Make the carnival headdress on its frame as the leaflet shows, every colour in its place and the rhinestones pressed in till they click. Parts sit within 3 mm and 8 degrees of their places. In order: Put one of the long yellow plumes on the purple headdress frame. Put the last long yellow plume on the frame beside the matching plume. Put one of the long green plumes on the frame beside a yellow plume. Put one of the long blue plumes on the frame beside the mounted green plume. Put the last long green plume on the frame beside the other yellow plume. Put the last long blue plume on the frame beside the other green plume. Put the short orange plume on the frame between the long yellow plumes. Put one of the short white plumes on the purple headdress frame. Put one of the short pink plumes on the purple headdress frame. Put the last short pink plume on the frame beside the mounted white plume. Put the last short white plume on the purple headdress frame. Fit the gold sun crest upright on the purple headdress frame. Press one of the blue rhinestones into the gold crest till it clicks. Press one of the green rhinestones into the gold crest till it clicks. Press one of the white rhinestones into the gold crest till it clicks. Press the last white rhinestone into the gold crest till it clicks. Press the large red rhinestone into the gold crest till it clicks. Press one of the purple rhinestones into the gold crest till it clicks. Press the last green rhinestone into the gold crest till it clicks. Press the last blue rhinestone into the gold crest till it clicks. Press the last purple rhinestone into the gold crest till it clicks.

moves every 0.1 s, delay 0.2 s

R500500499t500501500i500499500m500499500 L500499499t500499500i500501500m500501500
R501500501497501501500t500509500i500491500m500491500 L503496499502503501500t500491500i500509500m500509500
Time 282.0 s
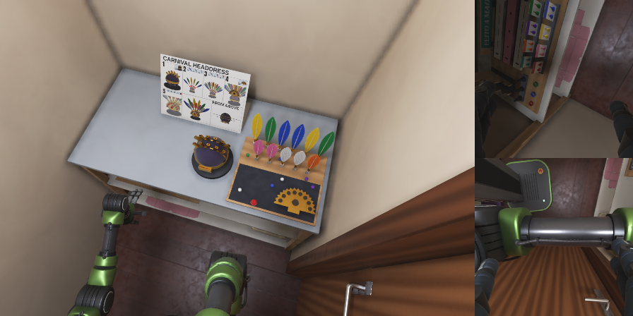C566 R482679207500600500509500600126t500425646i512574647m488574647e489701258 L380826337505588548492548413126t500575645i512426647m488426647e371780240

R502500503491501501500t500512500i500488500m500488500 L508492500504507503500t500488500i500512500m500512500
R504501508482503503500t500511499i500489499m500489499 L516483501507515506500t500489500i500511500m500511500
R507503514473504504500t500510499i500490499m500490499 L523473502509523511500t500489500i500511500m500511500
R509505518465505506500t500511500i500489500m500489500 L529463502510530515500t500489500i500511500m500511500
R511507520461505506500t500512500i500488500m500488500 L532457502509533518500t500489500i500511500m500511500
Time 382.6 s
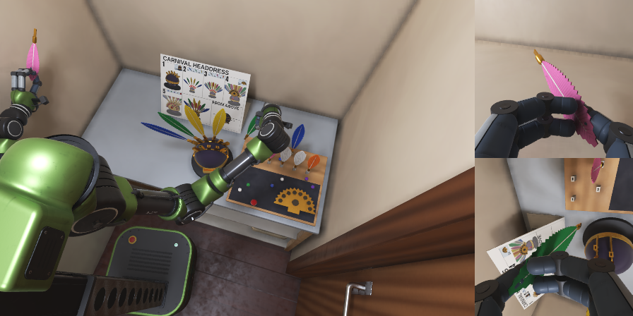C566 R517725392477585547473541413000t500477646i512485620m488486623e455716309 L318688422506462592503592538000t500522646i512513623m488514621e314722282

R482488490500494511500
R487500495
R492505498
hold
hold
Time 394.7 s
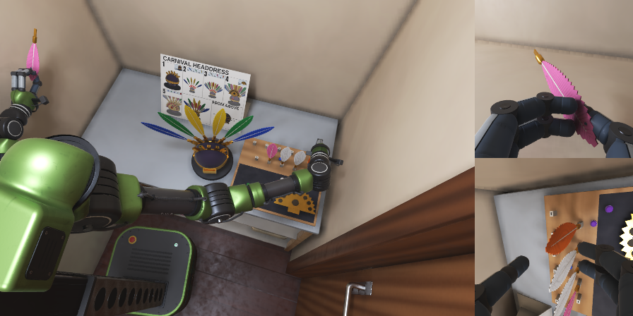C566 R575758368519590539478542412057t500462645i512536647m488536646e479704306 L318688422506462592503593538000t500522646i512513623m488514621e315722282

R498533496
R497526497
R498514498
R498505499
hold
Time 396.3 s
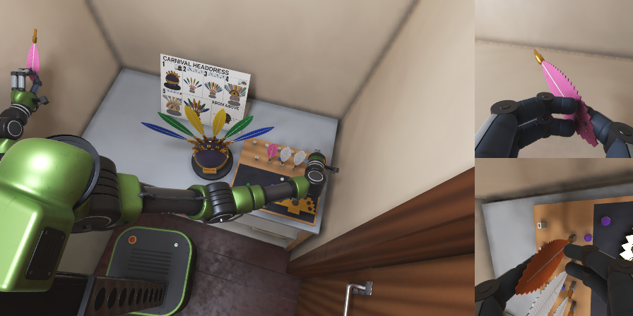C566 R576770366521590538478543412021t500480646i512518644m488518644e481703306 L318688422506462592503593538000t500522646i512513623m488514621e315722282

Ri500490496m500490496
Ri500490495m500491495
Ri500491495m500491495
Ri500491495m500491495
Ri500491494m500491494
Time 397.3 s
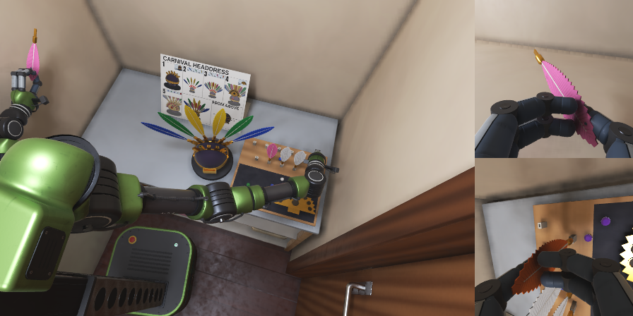C566 R576770366521590538478543412000t500479646i512492631m488492630e481703306 L318688422506462592503593538000t500522646i512513623m488514621e315722282

R499479499t500508496i500493493m500493493
R499477498t500512496i500493493m500493493
R496476497500499500500t500514496i500493493m500493493
R485478492500496501500
R469480488500492502500
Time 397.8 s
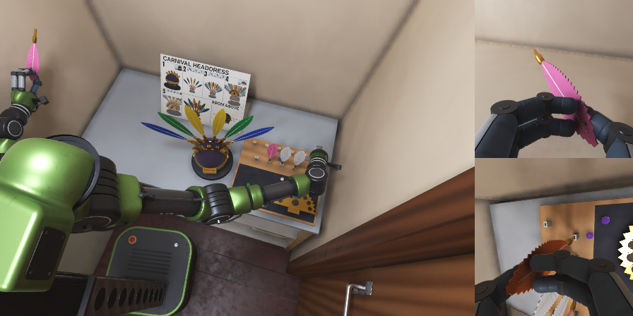C566 R576761366521590538478543412000t500477645i512486624m488485622e478705305 L318688422506462592503593538000t500522646i512513623m488514621e315722282

R447481488499490503500
R431478493499489503500i500495497m500496497
R421477500499490502500i500496498m500496498
R419476506500492501500
R420477511500494500500
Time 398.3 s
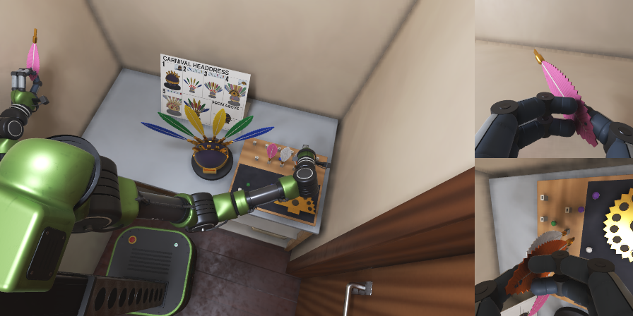C566 R554752363514591540489541409000t500477646i512485623m488484621e462715300 L318688422506462592503592538000t500522646i512513623m488514621e315722282

R422477514500495500500
R422476516501496499500
R422475516501497499500
R423474516501498499500
R424473516501498499500
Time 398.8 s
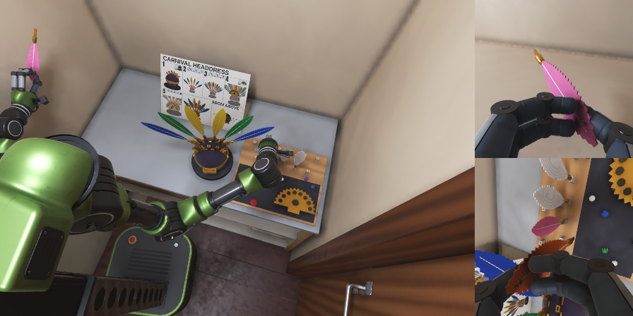C566 R519742369512591541496541409000t500477646i512485623m488484621e437723295 L318688422506462592503592538000t500522646i512513623m488514621e314722283

R424472516
R424471515501498500500
R428471513501498500500
R435473511501498500500
R444476508
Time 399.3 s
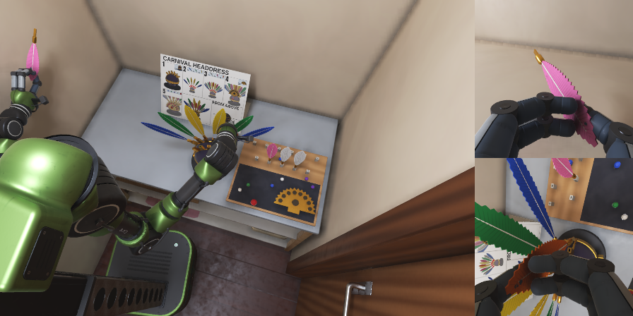C566 R486730377513590541499542409000t500477646i512485623m488484621e420724286 L318688422506462592503593538000t500522646i512513623m488514621e314722283

R455481506501498501500
R470492503
R485503501
R495507499
R499504499
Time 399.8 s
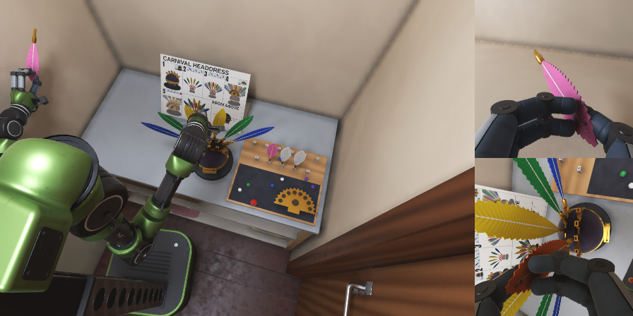C566 R468724380512590542501542409000t500477646i512485623m488484621e416723279 L318688422506462592503592538000t500522646i512513623m488514621e314722283

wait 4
R500500499
R501500499
hold
hold
hold
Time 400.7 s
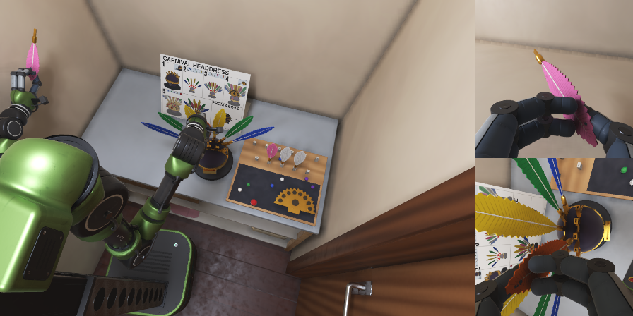C566 R468725380511590542501543410000t500477646i512485623m488484621e416723279 L318688422506462592503593538000t500522646i512513623m488514621e314722283

R499505499501501500500
R499511498502501499500
R498514498
R499512498
R499511499
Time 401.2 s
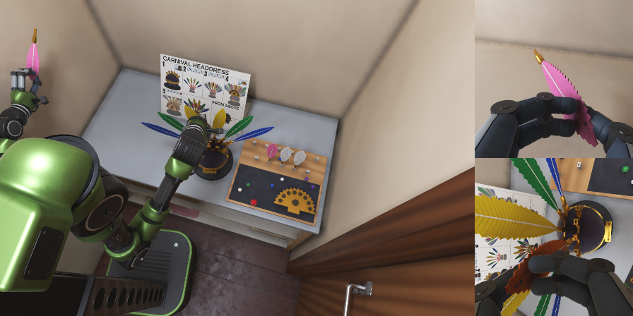C566 R468727380512589543500544410000t500477646i512485623m488484621e415723278 L318688422506462592503593538000t500522646i512513623m488514621e314722283

R500513499
R500514499
R500512499
R500507499
hold
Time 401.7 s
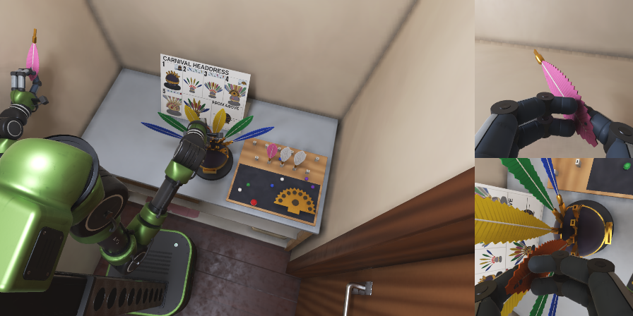C566 R468734380512589544500544410000t500477646i512485623m488484621e413722274 L318688422506462592503593538000t500522646i512513623m488514621e314722283

hold
Rt500511497i500497498m500497498
R500500500t500504499i500499499m500499499
R500499501t500499500i500501500m500501500
R500496501t500498500i500502501m500502501
R500485501t500497500i500503502m500503502
R500474502t500496500i500504502m500504502
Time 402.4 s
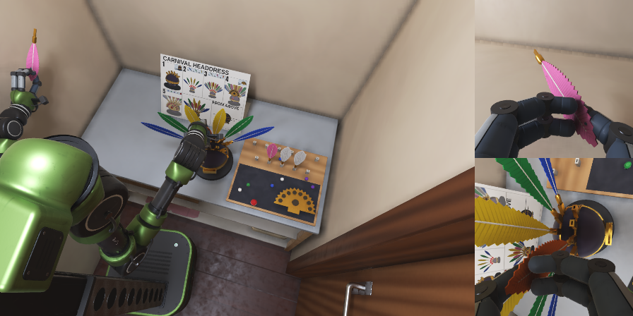C566 R468734380512589544500544410000t500476646i512486623m488485620e413722274 L318688422506462592503592538000t500522646i512513623m488514621e314722283

R499468502t500489500i500525516m500524516
R500470500t500487499i500537519m500534520
R510486494500502501500t500492499m500535518
R523505488500504501500t500497500i500526509m500527511
R539519483501506502500i500516504m500518505
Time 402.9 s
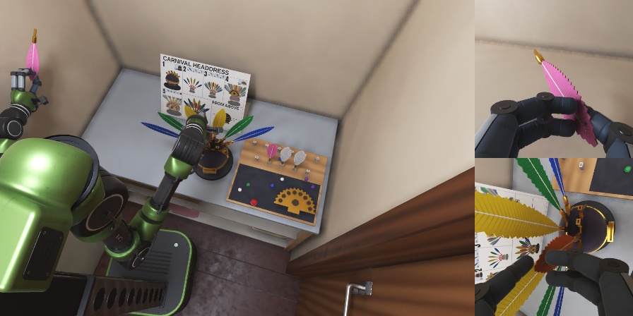C566 R468724381512589544500544410032t500463646i512514640m488511638e416723279 L318688422506462592503593538000t500522646i512513623m488514621e314722283

R550526482501507502500i500511503m500511503
R561529483501507502500i500506501m500506501
R568531486501506502500m500504501
R572530490500505503500m500502500
R574528494500504503500i500501500
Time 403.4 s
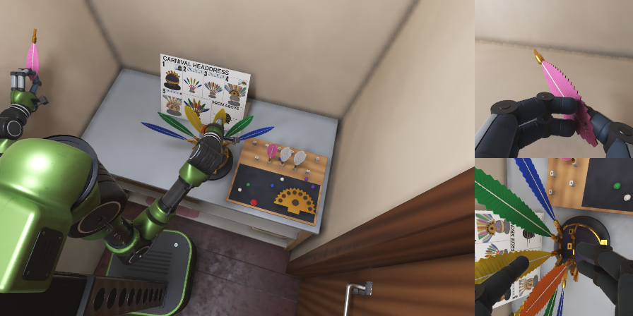C566 R488733374513589544491545411056t500462646i512535646m488535646e417723285 L318688422506462592503592538000t500522646i512513623m488514621e314722283

R575525497500503502500
R575523498500502502500
R575521500500502502500
R575520501500503502500
R575519501500504502500
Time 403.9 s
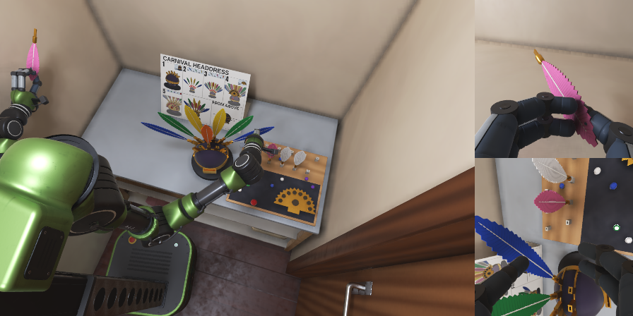C566 R521745372511589543485545412057t500462646i512536646m488536646e439722296 L318688422506462592503593538000t500522646i512513623m488514621e315722283

R574519500500505502500
R567518498499506501500
R556517497499506501500
R540514496499505500500
R525513496499504500500
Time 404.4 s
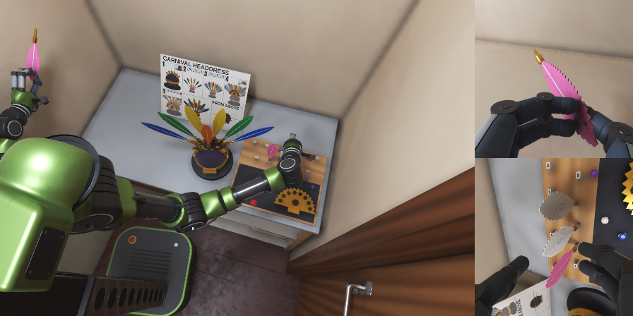C566 R553755373510590543477544413057t500462646i512536646m488536646e464713304 L318688422506462592503593538000t500522646i512513623m488514621e314722282

R511521496
R502530496
R497532497
R497526497
R498515498
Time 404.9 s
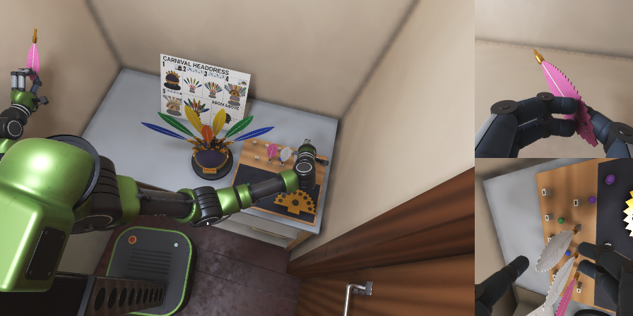C566 R562765371511590541473543414057t500462646i512536646m488536646e470710305 L318688422506462592503593538000t500522646i512513623m488514621e315722282

hold
hold
hold
hold
R499499499
Rt500510500i500494501m500494501
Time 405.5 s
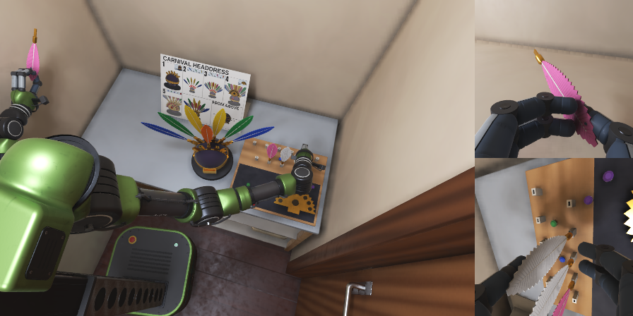C566 R562770371512590541473543414057t500462646i512536646m488536646e470710305 L318688422506462592503592538000t500522646i512513623m488514621e315722282

Ri500489498m500489498
Rt500510500i500489498m500489498
Rt500510500i500489498m500489498
Rt500510499i500490497m500490497
Rt500507500i500490497m500490497
Ri500490497m500490497
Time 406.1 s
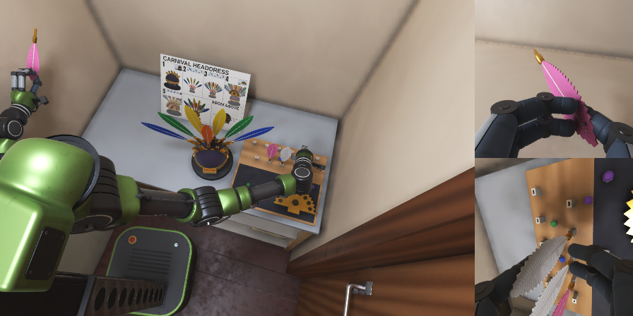C566 R562770371512590541473543414030t500476646i512523645m488523645e470710305 L318688422506462592503592538000t500522646i512513623m488514621e314722282

Rt500501500i500490496m500490496
Ri500490496m500490496
Ri500490496m500490496
Ri500491495m500491495
Ri500491495m500491495
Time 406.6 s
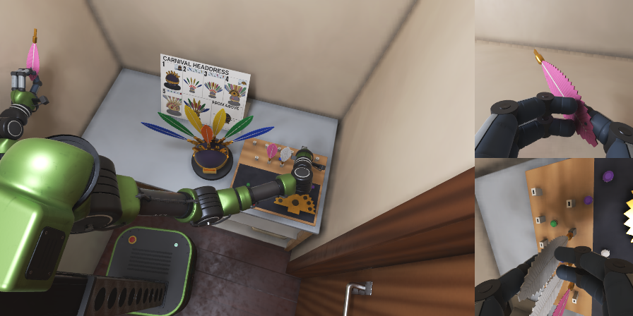C566 R562770371512590541473543414008t500481646i512506639m488506639e470710305 L318688422506462592503592538000t500522646i512513623m488514621e314722282

Ri500491494m500491494
Ri500492494m500492494
Ri500492494m500492494
Ri500492494m500492494
R498498500i500492494m500492494
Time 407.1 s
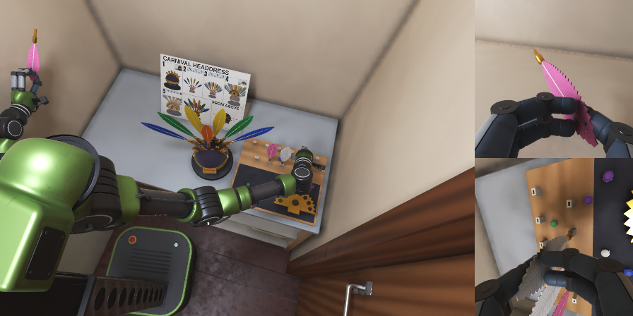C566 R562770371512590541473543414000t500480646i512494630m488494630e470710305 L318688422506462592503593538000t500522646i512513623m488514621e314722282

Rt500503499i500493493m500493493
Rt500506499i500493493m500493493
Rt500509498i500493493m500493493
Rt500512496i500493493m500493493
Rt500514495
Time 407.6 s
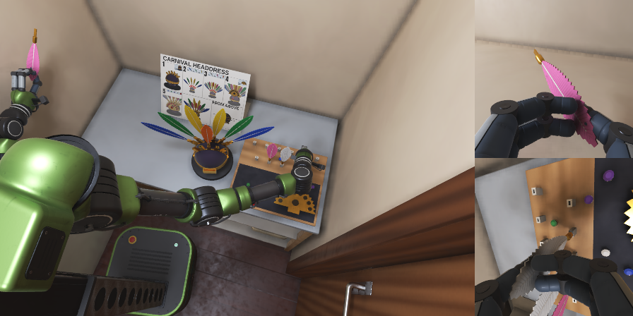C566 R562770371512590541473543414000t500477647i512487623m488487623e470710305 L318688422506462592503593538000t500522646i512513623m488514621e315722282

hold
R499498499i500499502m500499502
R499497498i500498501m500498501
R499493498t500512496i500497501m500497501
R498488499i500495500m500495500
R498483499i500496499m500495499
R498479499
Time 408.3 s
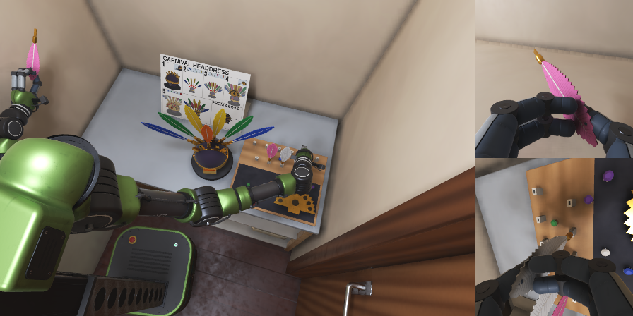C566 R562769371512590541473543414000t500478646i512486623m488486623e470710305 L318688422506462592503592538000t500522646i512513623m488514621e315722282

R499477499
R497476497500499501500
R485477491500498506500
R468479485501496513500
R448477488503494521500
